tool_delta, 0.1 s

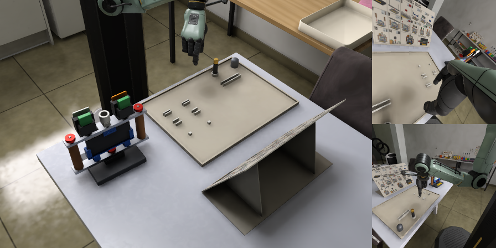R 51 846 1196, 5 100 2, -26 4 -96, 37, tips 19 17 149, 19 95 150, 8 52 89, -13 48 80. Base. Camera 1778, 0 71 70, 100 -1 0

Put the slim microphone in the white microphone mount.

R521455520502497492501t500500500i500500500m500500499r500500500 B500500500
